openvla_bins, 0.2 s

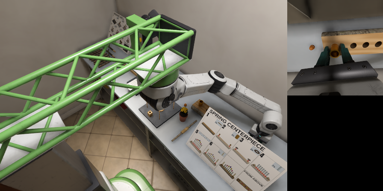R 636 267 1000, 8 64 76, -71 -50 49, 37. Base. Camera 1057, -8 -65 -76

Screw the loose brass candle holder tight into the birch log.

128 128 128 122 74 65 101 128 128 128
